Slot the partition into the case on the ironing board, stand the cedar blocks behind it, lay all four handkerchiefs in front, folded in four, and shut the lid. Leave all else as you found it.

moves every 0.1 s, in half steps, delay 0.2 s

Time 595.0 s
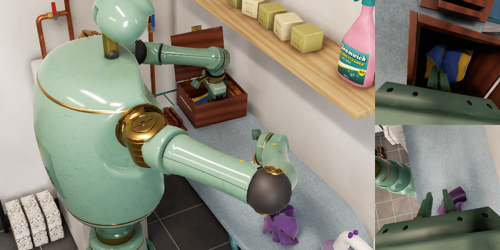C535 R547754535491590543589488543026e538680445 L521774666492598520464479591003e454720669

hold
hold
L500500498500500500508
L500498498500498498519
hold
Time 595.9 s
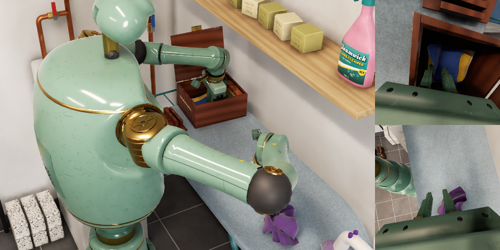C535 R547754535491590543589488543026e538680445 L521773665493598518463481591022e453720669

L500466492496500494503
L498462492496500494500
L496458494496500492500
L494456496496500490500
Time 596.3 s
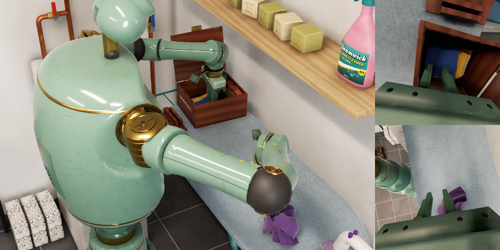C535 R547754535491590543589488543026e538680445 L521767663497599516463484592025e452717671

L492458494496500490500e480488511
L490462494498500488500
L490466494498502488500
L490470496498502488500
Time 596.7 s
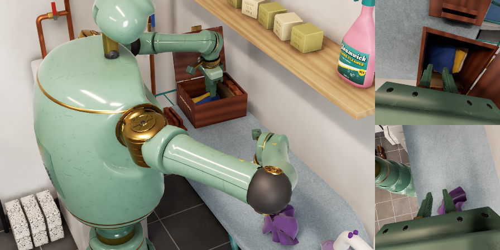C535 R547754535491590543589488543026e538680445 L520758662504599513462490592025e449714674

L492476496498500490500
L494488498
L498496500500500498500
hold
